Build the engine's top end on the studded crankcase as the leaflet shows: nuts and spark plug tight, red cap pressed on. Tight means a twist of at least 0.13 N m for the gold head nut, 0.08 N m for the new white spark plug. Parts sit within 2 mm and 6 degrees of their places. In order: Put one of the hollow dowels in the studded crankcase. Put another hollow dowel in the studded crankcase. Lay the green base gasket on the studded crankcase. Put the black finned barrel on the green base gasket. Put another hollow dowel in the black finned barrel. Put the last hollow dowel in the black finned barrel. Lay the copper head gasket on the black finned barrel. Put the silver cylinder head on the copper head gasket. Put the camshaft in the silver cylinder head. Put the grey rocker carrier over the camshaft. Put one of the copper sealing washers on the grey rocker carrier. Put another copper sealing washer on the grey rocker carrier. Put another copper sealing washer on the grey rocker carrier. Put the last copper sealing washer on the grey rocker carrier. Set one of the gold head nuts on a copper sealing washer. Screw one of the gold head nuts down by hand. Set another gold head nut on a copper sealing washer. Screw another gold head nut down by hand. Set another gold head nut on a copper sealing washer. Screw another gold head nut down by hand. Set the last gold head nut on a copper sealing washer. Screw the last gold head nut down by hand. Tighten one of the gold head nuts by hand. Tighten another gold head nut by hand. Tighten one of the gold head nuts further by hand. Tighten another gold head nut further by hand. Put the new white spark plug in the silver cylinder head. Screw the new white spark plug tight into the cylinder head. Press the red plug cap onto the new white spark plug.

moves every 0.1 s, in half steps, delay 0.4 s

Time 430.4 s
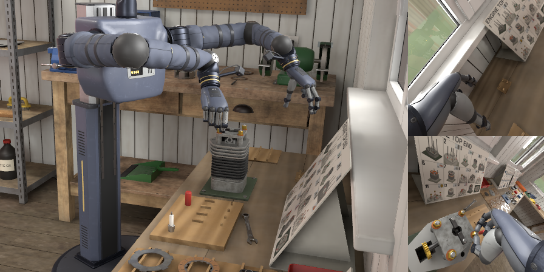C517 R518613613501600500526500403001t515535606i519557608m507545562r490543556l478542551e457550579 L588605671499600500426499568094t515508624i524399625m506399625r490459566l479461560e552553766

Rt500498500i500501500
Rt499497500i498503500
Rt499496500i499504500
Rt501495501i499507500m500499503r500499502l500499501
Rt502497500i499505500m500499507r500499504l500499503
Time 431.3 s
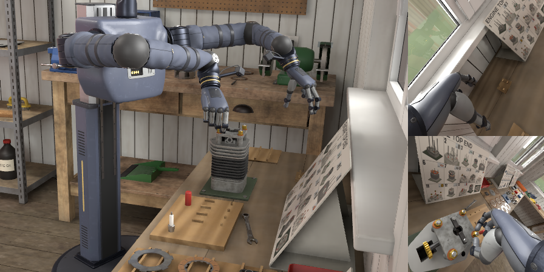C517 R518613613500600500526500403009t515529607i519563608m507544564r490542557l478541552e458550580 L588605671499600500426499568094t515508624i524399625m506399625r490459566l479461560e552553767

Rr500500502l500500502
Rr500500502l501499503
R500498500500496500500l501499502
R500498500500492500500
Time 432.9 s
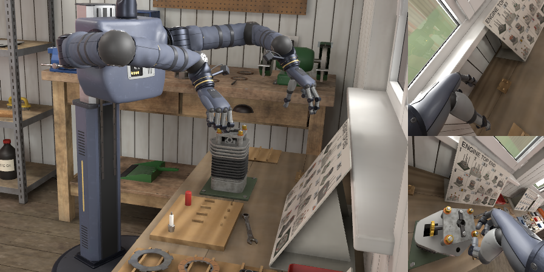C517 R519613613500600500567500426009t517530606i518565608m507544574r490541566l479539560e447548573 L588605671499600500426499568094t515508624i524399625m506399625r490459566l479461560e552553767

R500500500500490500500
hold
hold
Rt500504500i500495500
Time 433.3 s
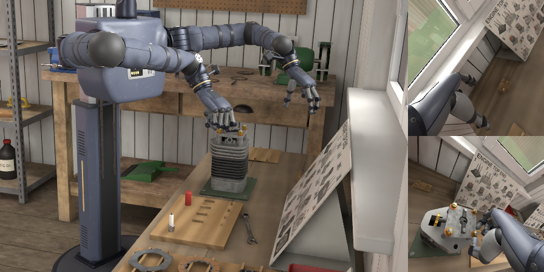C517 R519613613500600500581500441009t517530606i518565608m507544574r490541566l479539560e442549570 L588605671499600500426499568094t515508624i524399625m506399625r490459566l479461560e552553767

hold
Rt500504500i500495500
Ri501495500
Rt500497500i500497500
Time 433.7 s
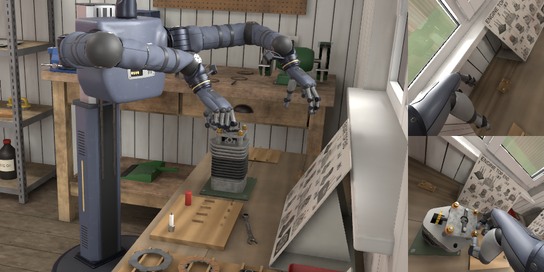C517 R519613613500600500582500443008t517530606i518564608m507544574r490541566l479539560e442549570 L588605671499600500426499568094t515508624i524399625m506399625r490459566l479461560e552553767

Rt501504497i501493496m500500499r500500499l500500499
Rt502512493i503487491m500500497r500500497l501500497
Rt502518490i504483488
Rm500500497r500500497l501501497
Rt502518490i501481488m500500497r500500497l501500497
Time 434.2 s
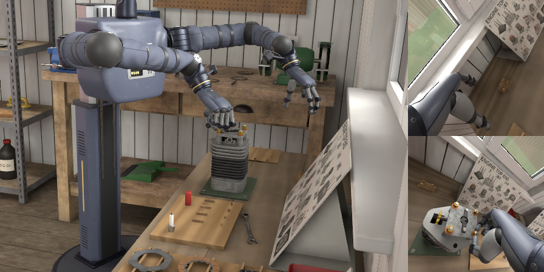C517 R519613613500600500582500443004t517532606i518558608m507544573r490541566l479539559e442549570 L588605671499600500426499568094t515508624i524399625m506399625r490459566l479461560e552553766

Rm500500497
Ri504481487m500500497r500500497l500500498
Rm500500497r500500497l500500498
hold
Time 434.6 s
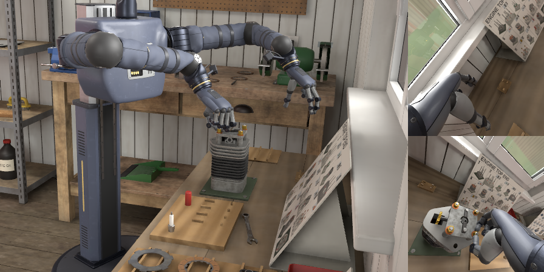C517 R519613613500600500582500443002t516534606i519558608m507544570r490540562l479540556e442549570 L589605671499600500426499568094t515508624i524399625m506399625r490459566l479461560e552553767

Rm500500497r500501497l500501498
hold
R499500499500506500500
R499500499500512500500t504518489m500501498r499501499l500501499
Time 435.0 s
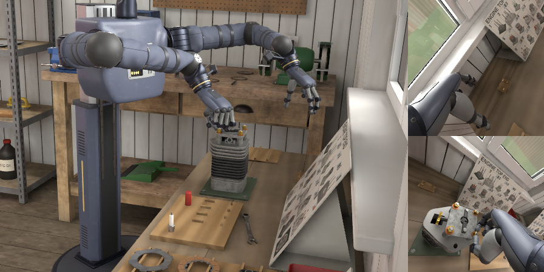C517 R519613613500600500582500443002t517534606i518558608m507544566r490540559l479539553e442549570 L588605671499600500426499568094t515508624i524399625m506399625r490459566l479461560e552553767

R499500499500522500500
R497500500500530500500e525492514
R497500500500532500500r500502499l500501500
R499500501500534500500
R499500501500534500500
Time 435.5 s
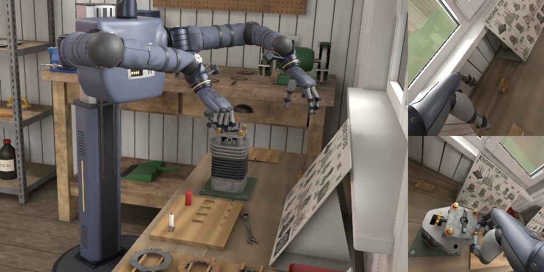C517 R519613613500600500579500438002t517534606i518558608m507544563r490541557l478541551e444549571 L588605671499600500426499568094t515508624i524399625m506399625r490459566l479461560e552553767

R499500501500534500500
R500500503500534500500
R500500503500534500500t504514492i503486491
R500500503500536500500e526502518
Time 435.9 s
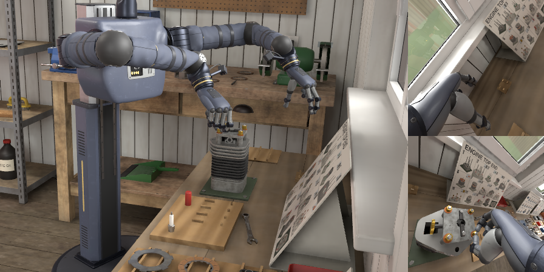C517 R518613613500600500560500420001t516535606i518557608m507545562r490543556l478542551e450549574 L588605671499600500426499568094t515508624i524399625m506399625r490459566l479461560e552553766

R500500503501534501500t505516490i504484489e527484524
R500500503501532501500t505518489i504482488e524474524
R500500503500530500500
R500500503500524500500
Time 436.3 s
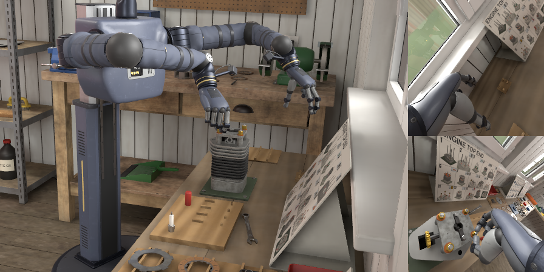C517 R518613613500600500537500407001t516535606i519557608m507545562r490543556l478542551e456550578 L588605671499600500426499568094t515508624i524399625m506399625r490459566l479461560e552553766

R501500501500514500500
R501500501500508500500
hold
hold
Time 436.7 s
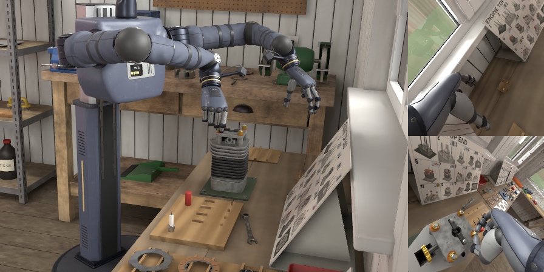C517 R518613613500600500514500401001t515535606i518557608m507545562r490543556l478542551e460547582 L588605671499600500426499568094t515508624i524399625m506399625r490459566l479461560e552553766

Rt505514492i503486491
Rt502505498i501495498
Rt500499500i500501500
Rt500497500i500502500
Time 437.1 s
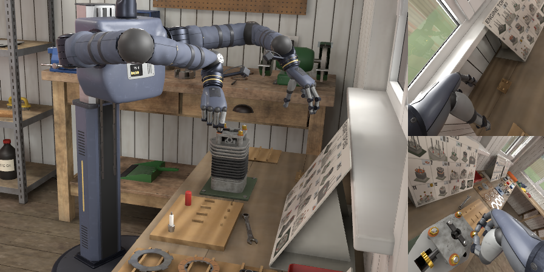C517 R518613613500600500509500400001t515535606i518557608m507545562r490543556l478542551e460547583 L588605671499600500426499568094t515508624i524399625m506399625r490459566l479461560e552553766

Rt500496502i499504500
Rt500495502i499504500
Rt501497500i499506500m500499505r500498503l501498503
Rt502498499m500499506r500499503l500499503
Ri500502499m500500506r500498506l501498505
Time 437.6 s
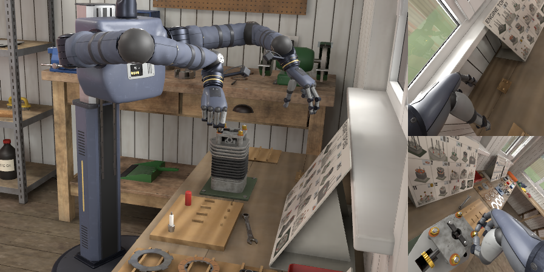C517 R518613613500600500509500400005t515532606i518560609m507545562r490543556l478542551e461547583 L588605671499600500426499568094t515508624i524399625m506399625r490459566l479461560e552553767

Rt502500499m499500506r500499503l500499503
Rt501500500m499500506l500500502
Rt501500500r500500502l500500502
Rm500500502
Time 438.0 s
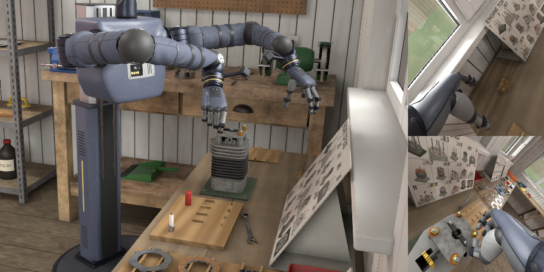C517 R518613613500600500509500400010t516529607i517565608m507544568r490542559l478540554e461547583 L588605671499600500426499568094t515508624i524399625m506399625r490459566l479461560e552553767

Rm500500501r500500502
Rr500500502l500500502
R500498500r500500502
R500482500
R499468501500496500500r500499501l501499501
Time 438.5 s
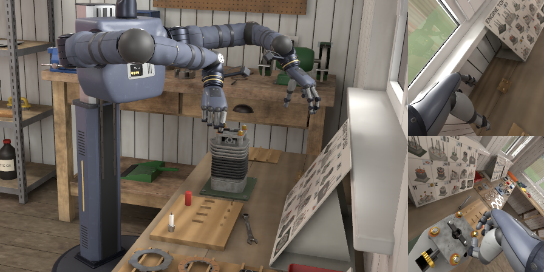C517 R518613613500600500509500400010t517529606i518565608m506543574r490541563l478540558e461547583 L588605671499600500426499568094t515508624i524399625m506399625r490459566l479461560e552553767

R499472504500484500500r500499501
R502484507500474500500
R503492506500468500500
R503496508500464500500e481484488
R503496508500462500500e479488487
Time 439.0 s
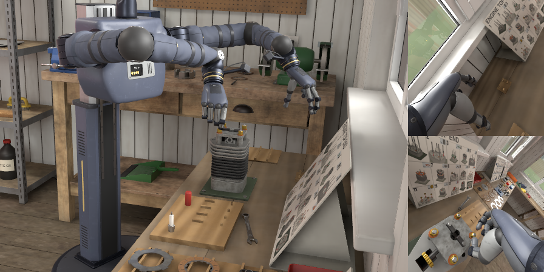C517 R518608613500600500512500401010t517529606i518565608m506543574r490540565l478539560e459545582 L588605671499600500426499568094t515508624i524399625m506399625r490459566l479461560e552553766

R503496508500462500500e479492487
R502496510500464500500e478498483
R500496508500464500500e478502483
R502496507501464499500
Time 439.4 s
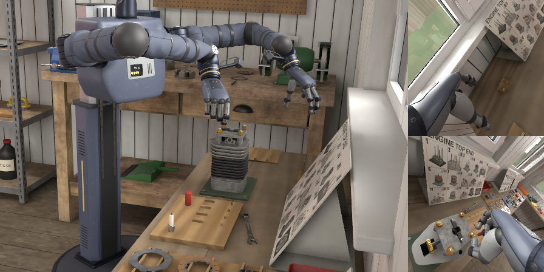C517 R519607615500600500537500407010t517529606i518565608m506543574r490540566l479539560e455542580 L588605671499600500426499568094t515508624i524399625m506399625r490459566l479461560e552553766

R502496507501462499500
R503496508500462500500
R503496508500464500500e477496487
R503498508500464500500e477496487
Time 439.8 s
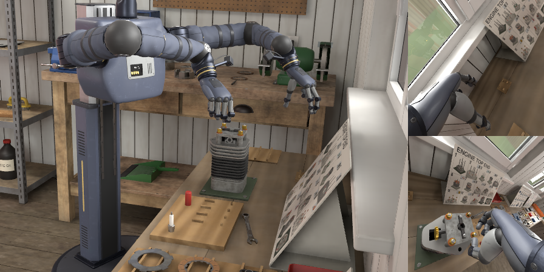C517 R519606617500600500562500421010t517529606i518565608m506543574r490540566l479539560e451542576 L588605671499600500426499568094t515508624i524399625m506399625r490459566l479461560e552553766

R502498510500462500500e475502486
R500496508501462499500e475506486
R502496507501464499500
R503498508500464500500
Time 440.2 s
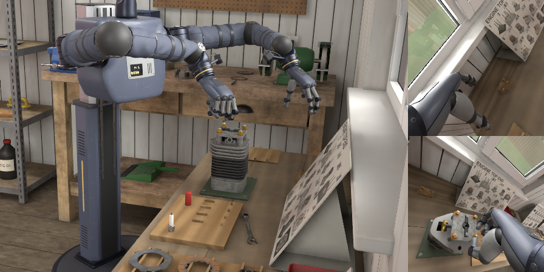C517 R520605619500600500582500442010t517529606i518565608m506543574r490540566l479539560e446542573 L588605671499600500426499568094t515508624i524399625m506399625r490459566l479461560e552553767

R503500508501464501500
R503498508501464501500
R502498507501462499500
R502500507501462499500e484502494
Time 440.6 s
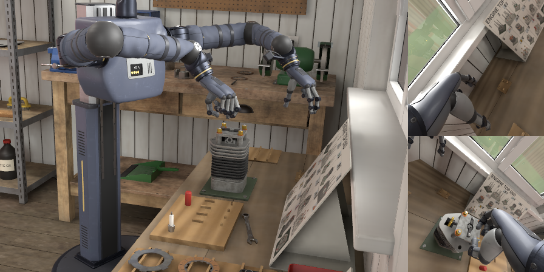C517 R521605621500600500595500468010t517529606i518565608m506543574r490540566l479539560e441543570 L588605671499600500426499568094t515508624i524399625m506399625r490459566l479461560e552553766

R503500508500464500500
R503500508500464500500
R502502510500462500500
R503504508500462500500
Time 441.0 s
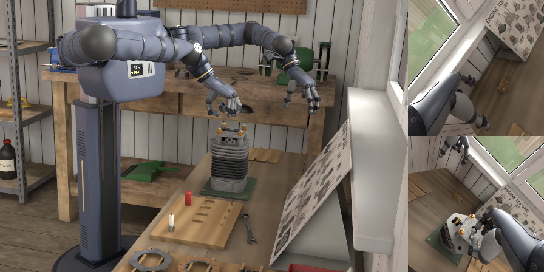C517 R521604623500600500600500497010t517529606i518565608m506543574r490540566l479539560e437544569 L588605671499600500426499568094t515508624i524399625m506399625r490459566l479461560e552553767

R503504508501464499500
R503504508501464499500
R502506507500462500500
R503506508500462500500
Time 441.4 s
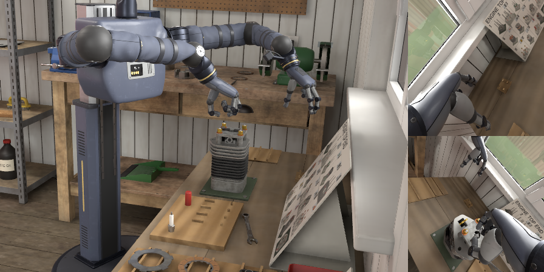C517 R522605625500600500597500525010t517529606i518565608m506543574r490540566l479539560e436546568 L588605671499600500426499568094t515508624i524399625m506399625r490459566l479461560e552553767

R502506510500462500500
R503506508500464500500e511520502
R502506507500468500500e514516505
R500506506500476500500
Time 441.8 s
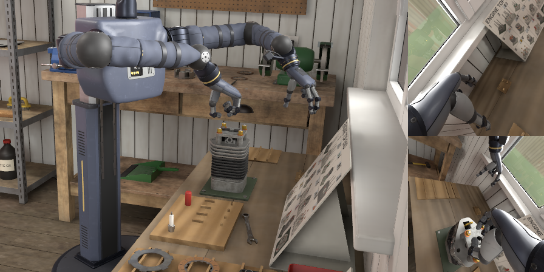C517 R523606626500600500586500552010t517529606i518565608m506543574r490540566l479539560e438551568 L588605671499600500426499568094t515508624i524399625m506399625r490459566l479461560e552553767

R502508504500484500500
R501504501
R500502500500498500500
R499500499
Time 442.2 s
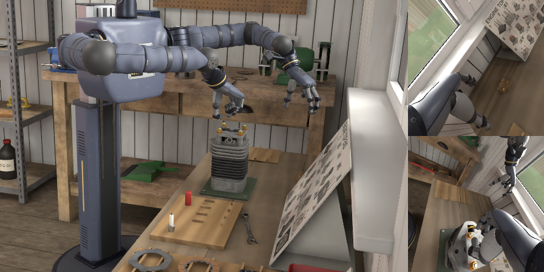C517 R523607628500600501570500572010t517529606i518565608m506543574r490540566l479539560e441555569 L588605671499600500426499568094t515508624i524399625m506399625r490459566l479461560e552553767

hold
hold
R500510500499498499500
R497520500
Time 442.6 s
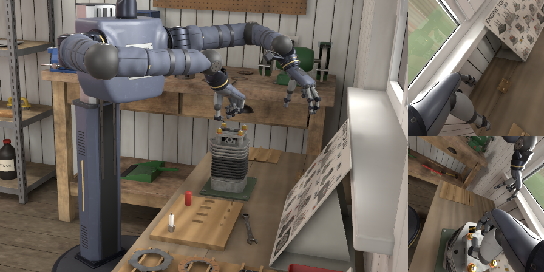C517 R524608628500600501566500575010t517529606i518565608m506543574r490540566l479539560e441556569 L588605671499600500426499568094t515508624i524399625m506399625r490459566l479461560e552553767

R497522500
R500518500
R500512500
hold
hold
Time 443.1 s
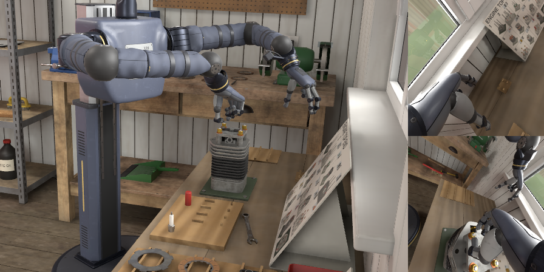C517 R523611628500600500565500576010t517529606i518565608m506543574r490540566l479539560e441558569 L588605671499600500426499568094t515508624i524399625m506399625r490459566l479461560e552553766

hold
Rt500505500i500495500
hold
Ri500495500
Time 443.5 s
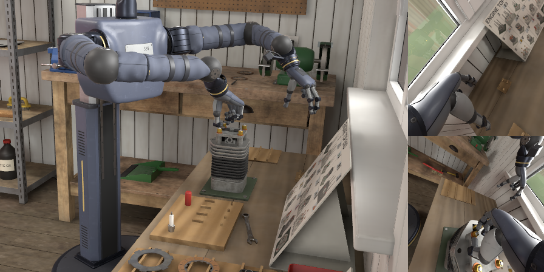C517 R523613628501600500565500576010t517529606i518565608m506543574r490540566l479539560e441559569 L588605671499600500426499568094t515508624i524399625m506399625r490459566l479461560e552553766

Rt500502500i501495500
Rt500497500i501495500
Rt501500498i501497498
Rt501508495i501491494m500500498r500501498l500501498
Rt502516491i503485489m500500497r500500497l501500497
Rt501512494i502487492m500500497
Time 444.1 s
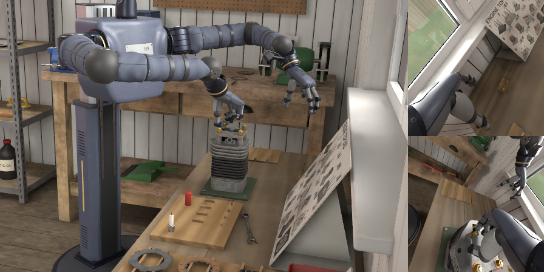C517 R523613628501600500565500576003t517533607i518560609m506543574r490540566l479539560e441558569 L588605671499600500426499568094t515508624i524399625m506399625r490459566l479461560e552553766

Rt501512494m500500497r500500497l501500497
Rt502514493i501484491m500500497r500500497
Rt504514493m500500497l500500497
Rt505515493i496485491m500500497r500500497l500500498
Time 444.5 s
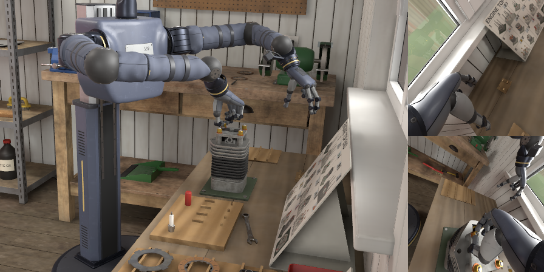C517 R523613628501600500565500576002t518534605i519558607m506543572r490540564l479539558e441558569 L588605671499600500426499568094t515508624i524399625m506399625r490459566l479461560e552553767

Rt505517491i502482488m500500497l500500498
Rt504518489i504481487m500500497r500501497l500501498
R501502499500502500500m500500497
R500502500500508500500m500501498
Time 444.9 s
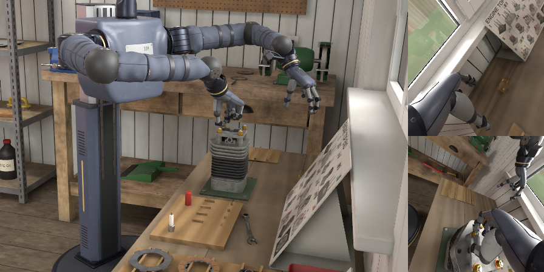C517 R523613629501600500565500576000t516535606i519558608m506543568r490540560l479539555e441558569 L588605671499600500426499568094t515508624i524399625m506399625r490459566l479461560e552553767

R499502499500516500500m500501498r499501499l500501499
R499502499500524500500t504517490i504483488e491478498
R499502499500530500500i504482487m500501499l500501499
R499502499501534501500t504518489i504481487r500501499l500501499
